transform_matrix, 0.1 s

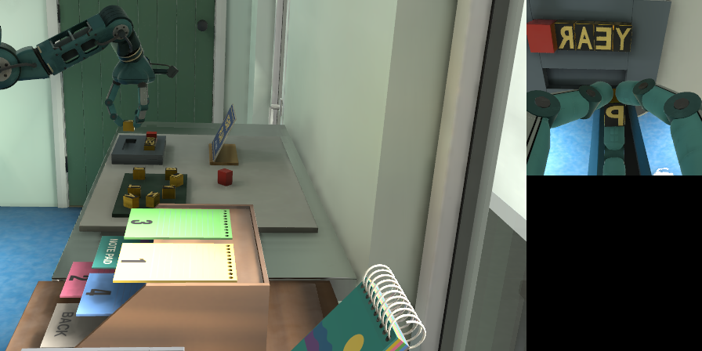R 362 270 106, 2 -4 -100, -8 -100 4, 19, tips 0 -10 152, 9 5 153, -28 16 152. Camera 1122 -1120 517, -28 90 -33, 95 31 5
matrix: 0.997 -0.075 0.020 0.362 -0.075 -0.997 -0.038 0.270 0.023 0.036 -0.999 0.106; gripper: 0.019; thumb: 0.000 -0.010 0.152; index: 0.009 0.005 0.153; middle: -0.028 0.016 0.152

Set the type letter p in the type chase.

matrix: 0.992 -0.125 -0.001 0.359 -0.125 -0.992 -0.024 0.272 0.002 0.024 -1.000 0.089; gripper: 0.005; thumb: 0.000 -0.006 0.150; index: 0.004 0.003 0.150; middle: -0.013 0.007 0.146
